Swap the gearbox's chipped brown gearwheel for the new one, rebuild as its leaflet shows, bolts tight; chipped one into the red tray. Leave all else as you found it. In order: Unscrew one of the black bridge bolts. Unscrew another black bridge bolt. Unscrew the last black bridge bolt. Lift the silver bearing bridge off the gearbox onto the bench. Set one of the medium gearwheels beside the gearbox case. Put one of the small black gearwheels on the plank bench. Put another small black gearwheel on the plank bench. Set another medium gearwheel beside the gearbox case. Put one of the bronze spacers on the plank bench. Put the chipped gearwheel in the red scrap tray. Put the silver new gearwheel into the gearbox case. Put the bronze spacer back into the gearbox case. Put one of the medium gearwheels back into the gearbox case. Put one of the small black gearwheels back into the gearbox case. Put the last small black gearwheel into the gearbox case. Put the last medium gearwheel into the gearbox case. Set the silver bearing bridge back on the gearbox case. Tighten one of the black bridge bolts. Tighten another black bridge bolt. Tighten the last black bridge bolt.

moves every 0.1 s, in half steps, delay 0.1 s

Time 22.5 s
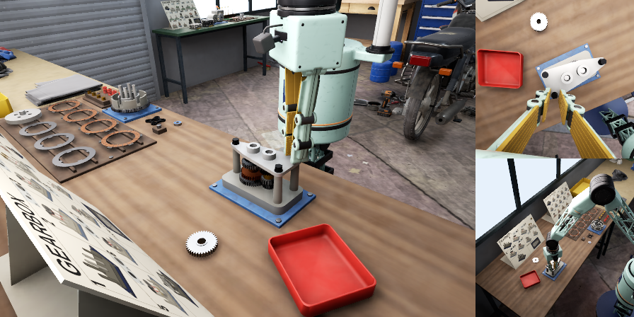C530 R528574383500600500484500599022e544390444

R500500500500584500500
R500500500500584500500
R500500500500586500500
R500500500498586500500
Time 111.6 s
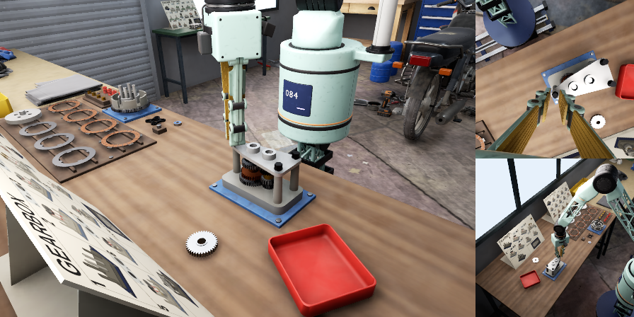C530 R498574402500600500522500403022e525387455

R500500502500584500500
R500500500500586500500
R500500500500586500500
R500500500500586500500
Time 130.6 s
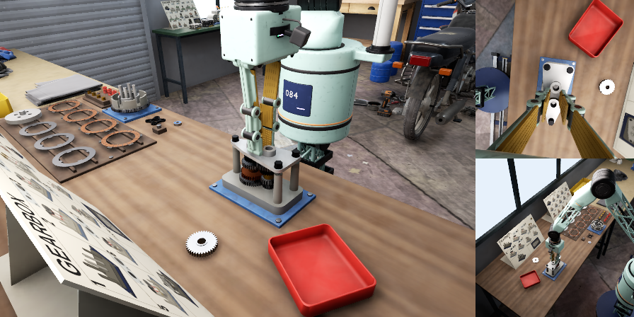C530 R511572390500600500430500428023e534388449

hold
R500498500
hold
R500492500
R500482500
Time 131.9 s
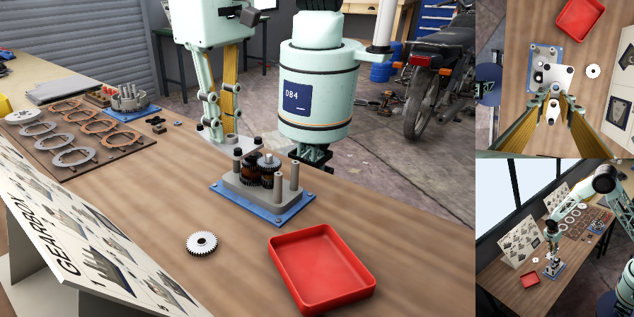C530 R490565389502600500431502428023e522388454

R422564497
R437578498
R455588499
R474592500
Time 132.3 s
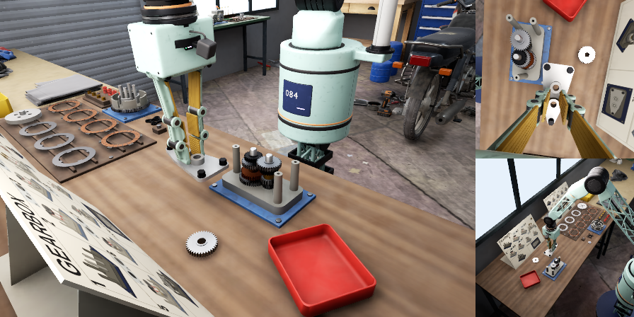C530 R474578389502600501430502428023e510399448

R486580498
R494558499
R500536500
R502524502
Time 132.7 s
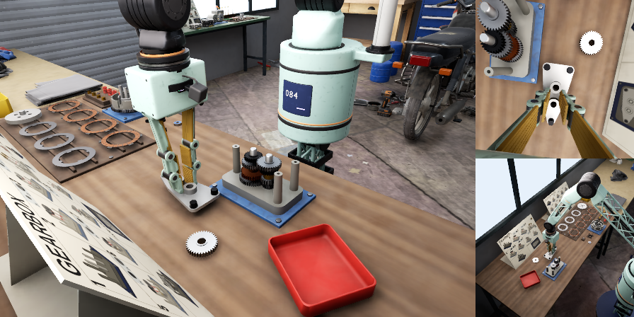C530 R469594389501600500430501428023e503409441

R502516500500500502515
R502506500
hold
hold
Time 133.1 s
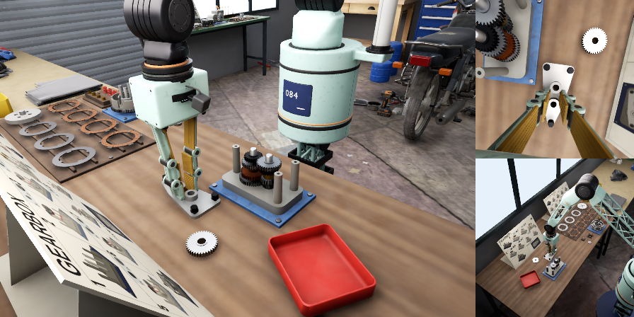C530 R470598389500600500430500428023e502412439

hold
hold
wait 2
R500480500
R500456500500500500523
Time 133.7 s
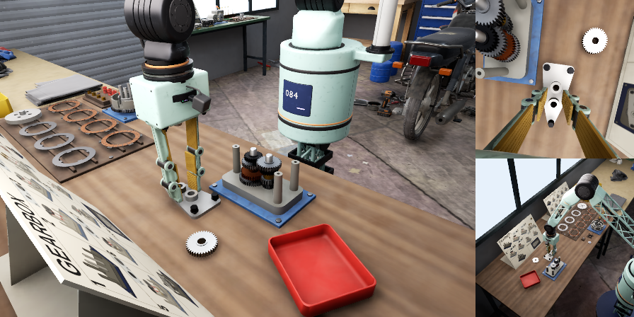C530 R470598389500600500430500428038e502412439

R508426501
R518414499
R538410498
R558416497
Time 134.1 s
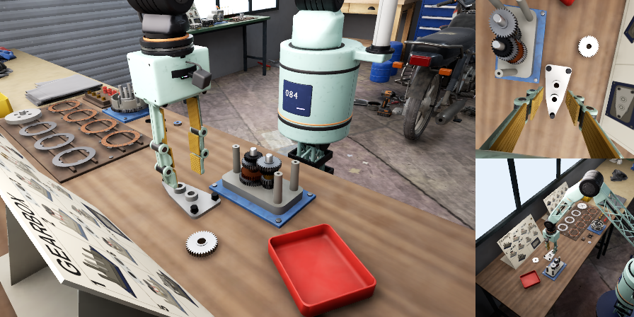C530 R471585389499600500430499428061e507403445

R578432495
R590444495
R598462494
R602476493
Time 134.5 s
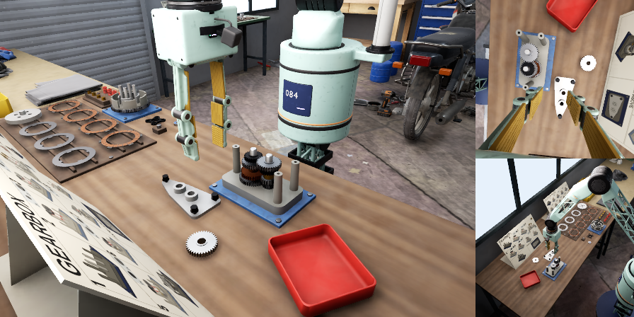C530 R486570388499600499430499428061e521391451

R605492495
R602504493
R584520494
R560536496
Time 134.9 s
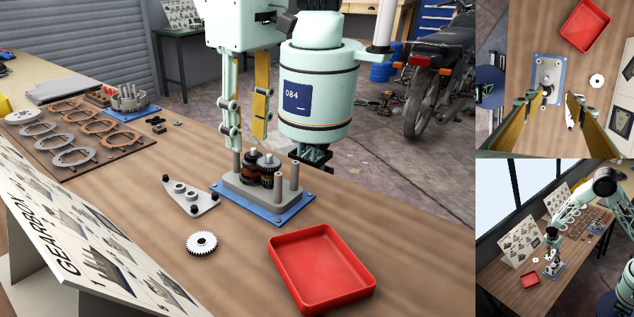C530 R507567387498600500430498428061e534387451

R530556499
R512568500
R502548498
R500518500
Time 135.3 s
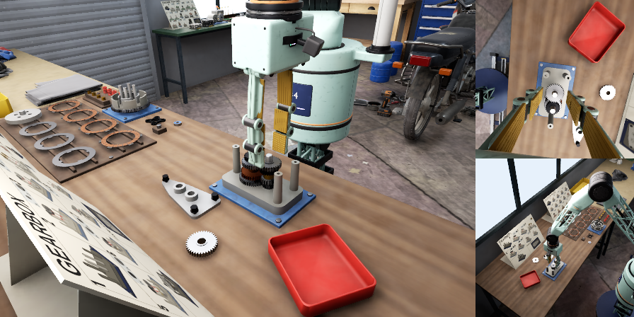C530 R515577386499600501430500428061e536392444

hold
R500500500498500498460
R500502500500498498460
R500500502500498500460
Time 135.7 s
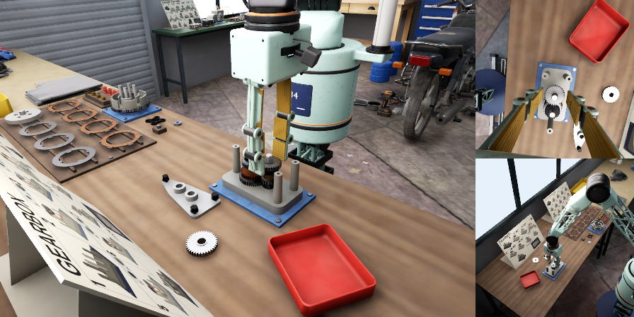C530 R515579386500600500430500428061e535393442

R500500500500500500460
R500500500500502500460
R500500500500500500490
R500500500500500500490
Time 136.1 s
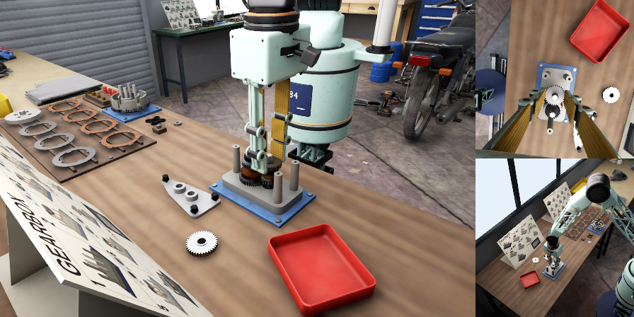C530 R515579386500600500431500428046e535393442

R500500500500500500490
hold
hold
hold
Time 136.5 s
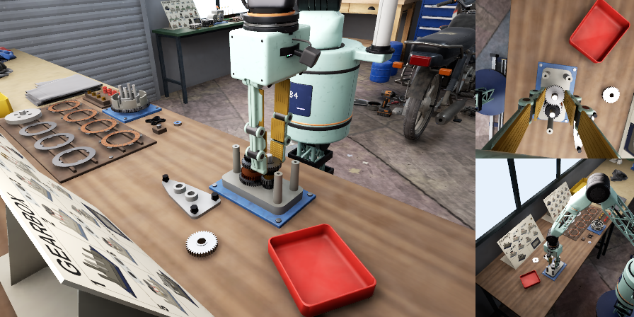C530 R515579386500600500431500428046e535393442

hold
R500466500
R504436499
R517428493
R536454482
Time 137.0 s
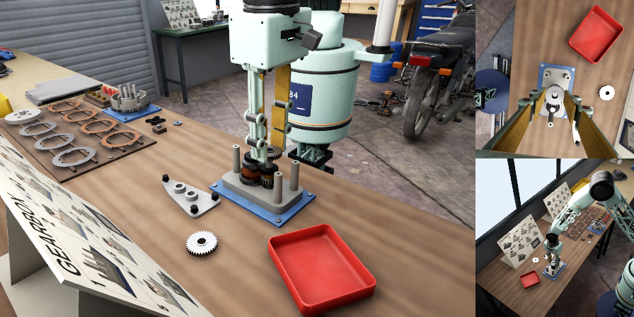C530 R515571386500600500431500428046e536390446

R562480470
R581504460
R587534459
R579558463
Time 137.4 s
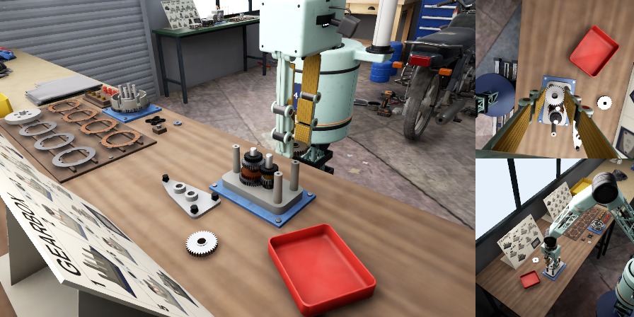C530 R529569379499600501431500428046e544387447

R562578470
R547592478
R528598487
R515594493
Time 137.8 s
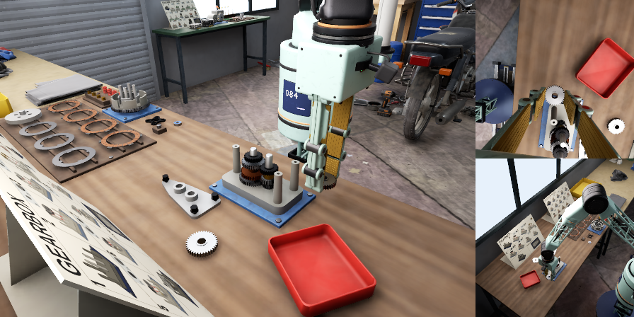C530 R541585374499600502431501428046e551397433

R506574497
R500552500496500499513
R498526502
hold
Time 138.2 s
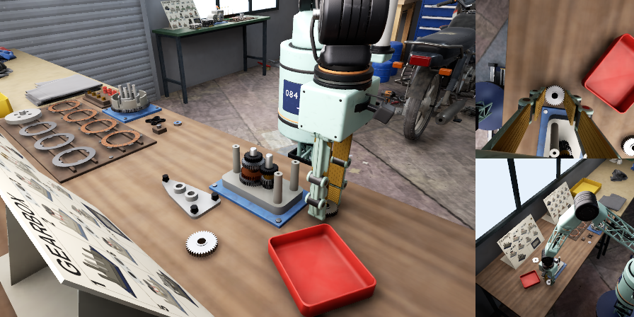C530 R542599373500600501431500428047e551408424

R498500500
hold
hold
hold
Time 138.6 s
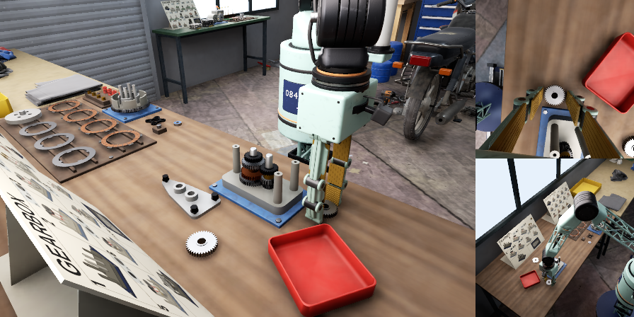C530 R542599373500600500431500428059e550408423

R500486500
R500466500500500500489
R496436503
R489416506
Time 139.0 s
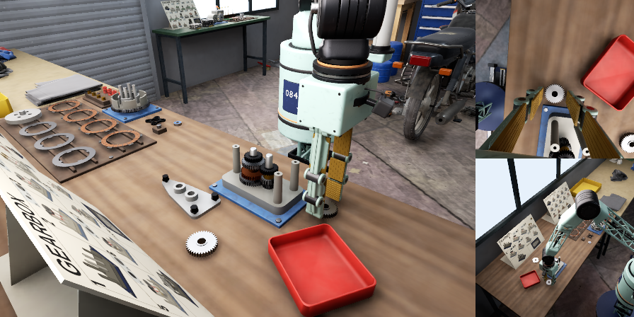C530 R542595373500600499431500428059e550406425

R476406514
R463410520
R448422529
R435432539
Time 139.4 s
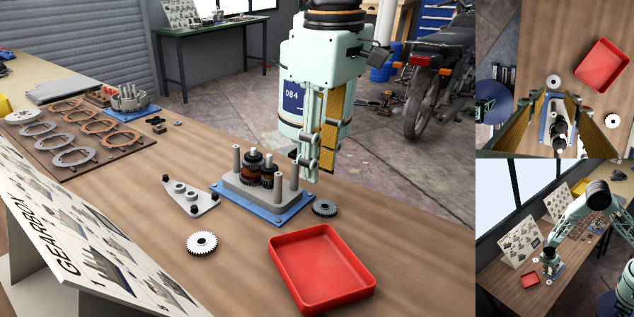C530 R536576376500600499431499428048e549394438

R422448545
R415464548
R411486551
R415502550
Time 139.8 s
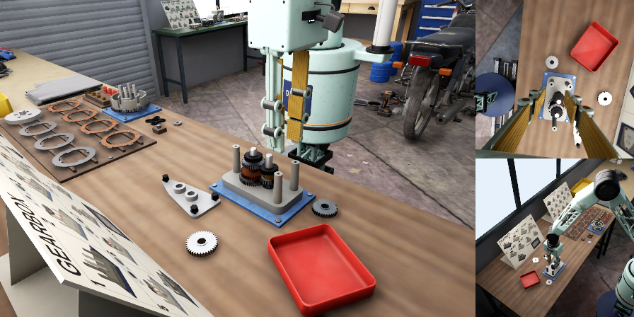C530 R520566386501600498431499428048e542385450

R432522542
R452538528
R476558514
R491568506503500504500
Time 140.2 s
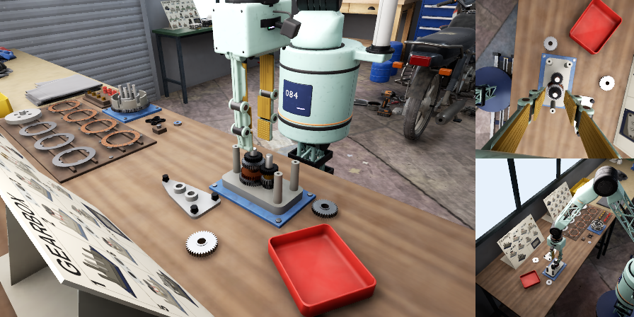C530 R508571393501600499431500428048e532386452

R500548500
R502518500
hold
R500500500500500502460
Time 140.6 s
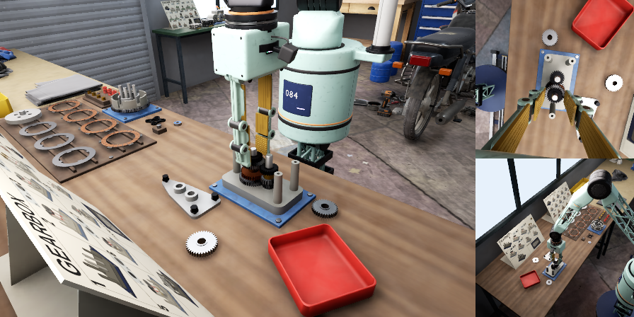C530 R507579393500600500431500428048e529392446

R500502500500500500460
R500500500500500500460
R500500500500500500460
R500500500500500500464
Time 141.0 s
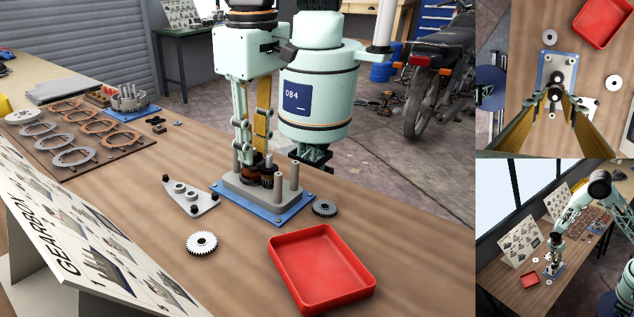C530 R507579393500600500431500428034e529392446

hold
hold
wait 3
R500468500
R498438502
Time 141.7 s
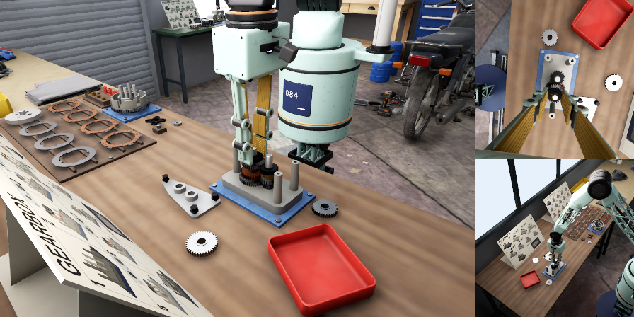C530 R507579393500600500431500428034e529392446

R486428514
R469452531
R446476551
R432490566
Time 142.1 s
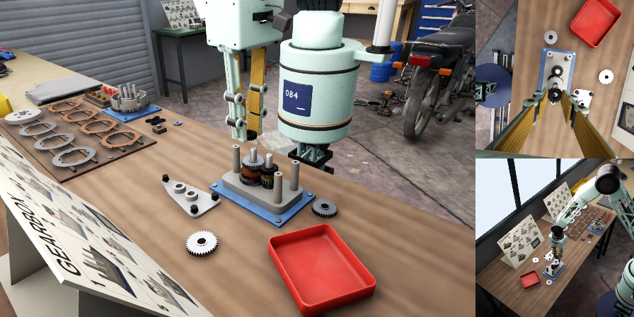C530 R503567397500600500431500428034e531384455

R423508571
R425522573
R428542571
R433556562
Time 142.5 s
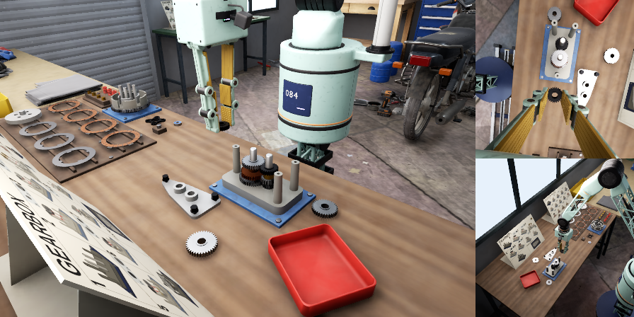C530 R488570412501600499431500428034e520383463

R444574554
R456586544
R472592529
R484592515
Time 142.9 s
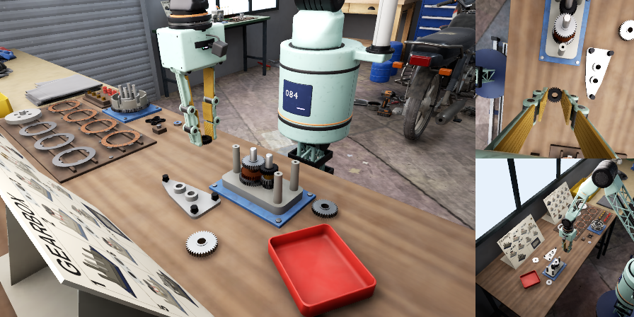C530 R477585423501600500431501428034e506391461

R493576507
R498554502501500504513
R502526500
hold
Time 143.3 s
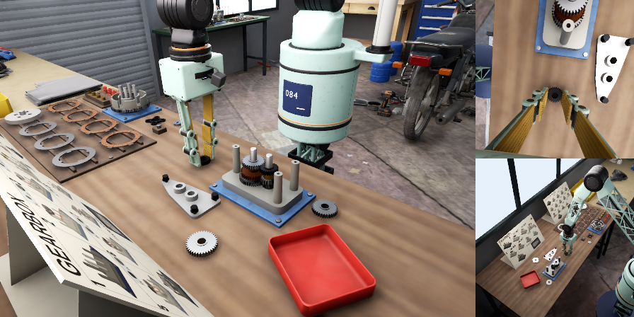C530 R476599424500600501431501428040e498402453

R500500500
hold
hold
R500486500
R500466498500500500503
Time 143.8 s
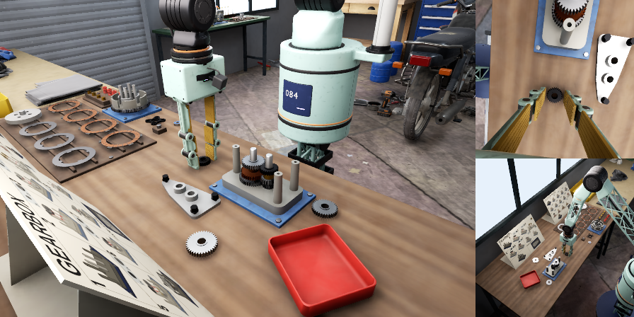C530 R476599424500600500431500428047e498402452

R505436495500500500503
R512418488500500498503
R526410475
R539416463
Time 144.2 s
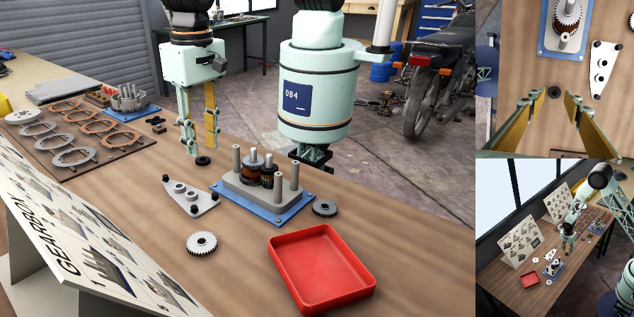C530 R477588423499600500431500428050e504394458

R552430449
R561440441
R568454434
R572466431
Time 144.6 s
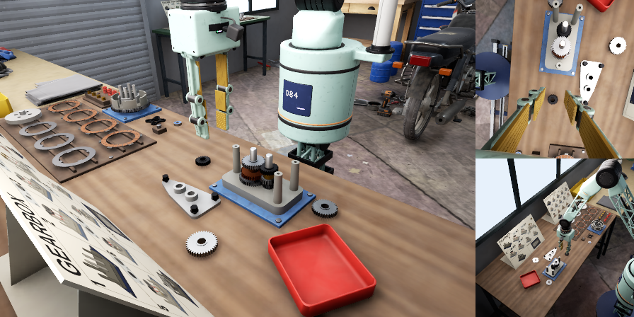C530 R487572413499600500431499428050e518385462

R574478429500500498500
R575486427
R577496429
R574508429
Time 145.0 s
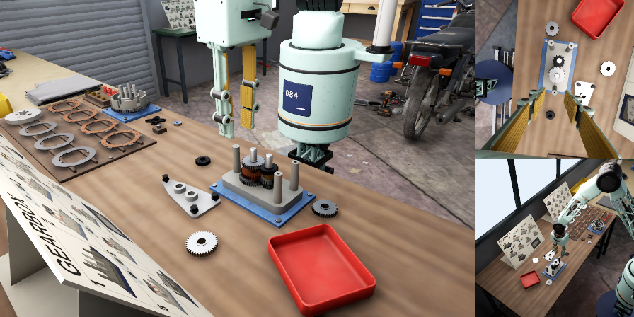C530 R501567399499600501431500428050e530384457

R559524442
R544536458
R523552478
R509562492
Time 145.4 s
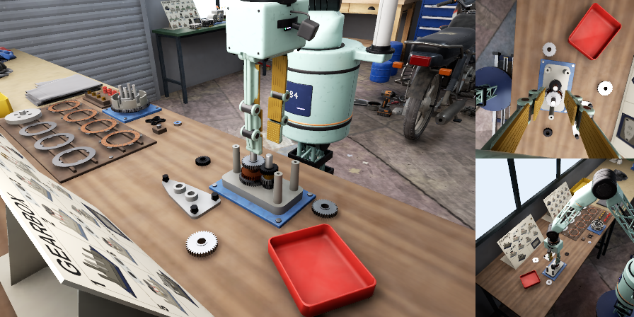C530 R514570387499600502431500428050e537388448

R502558500
R500546500
R500524500
hold
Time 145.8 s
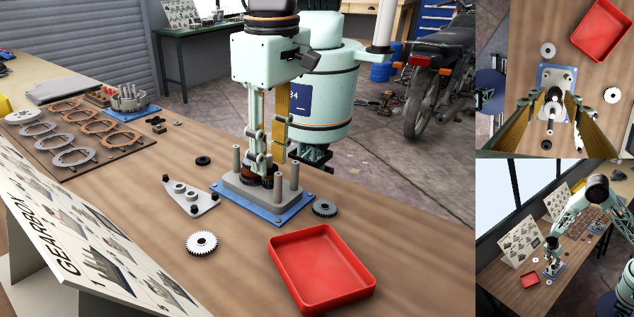C530 R515581386500600501431500428050e534395441

hold
R500500500498500500460
R500502498500500500460
R500500500500500500460
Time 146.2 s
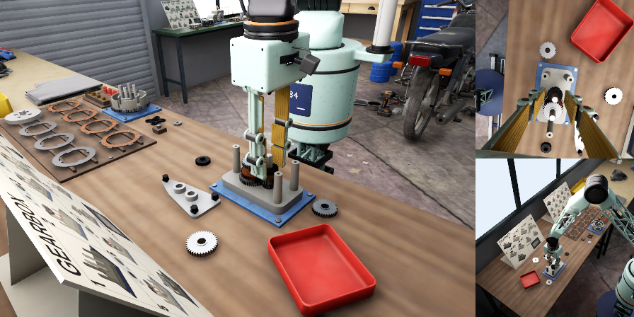C530 R515583386500600500431500428050e534395441

R500500500500500500460
hold
R500500500
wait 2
R500482500
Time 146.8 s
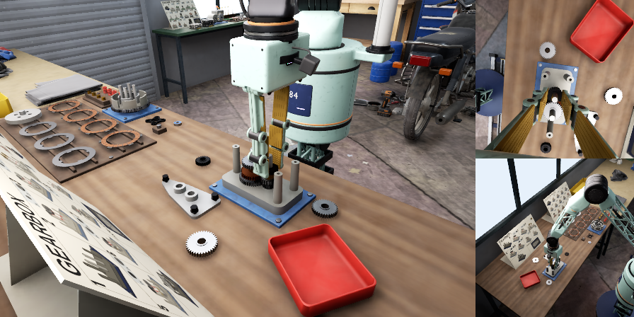C530 R515583386500600500431500428034e534395441

R500464500
R500442500
R498438502
R493442519
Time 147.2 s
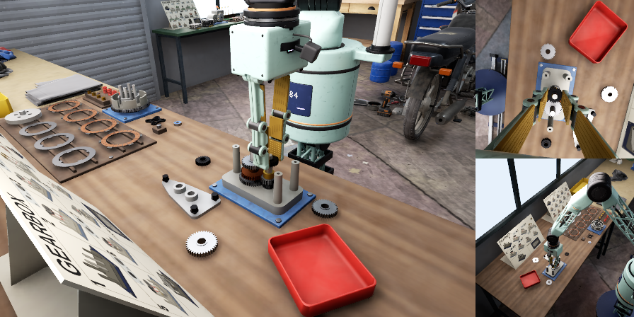C530 R515576386500600499431499428034e535391445

R484454541
R473474567
R466490587
R461510598
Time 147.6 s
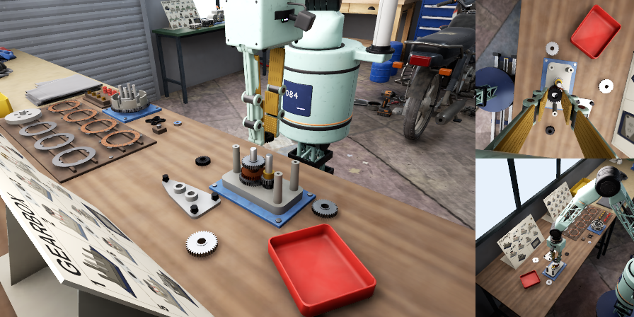C530 R512567394500600499431499428034e536383455

R462524600
R465542593
R467556584
R473572571
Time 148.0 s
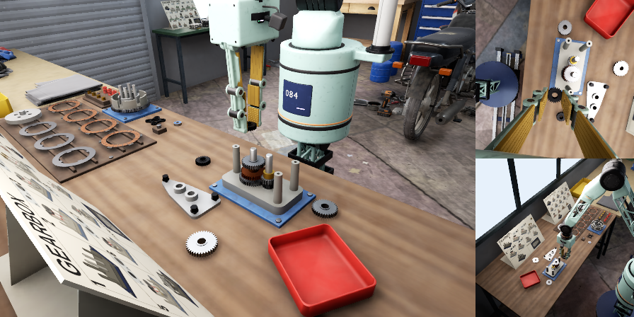C530 R504571414501600498431499428034e528381462

R479586556
R486592537
R491592522
R495574509
